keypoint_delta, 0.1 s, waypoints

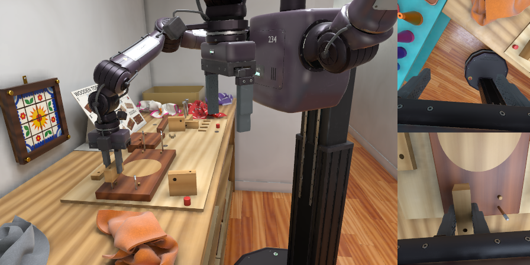R -272 366 767, 0 100 0, 99 0 -15, 23. L 43 129 469, 0 100 0, -34 0 94, 110. Base. Camera 1279, -1 32 95, 100 4 0

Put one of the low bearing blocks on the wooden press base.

R499521500525500497479499504 L499500500 B500500500
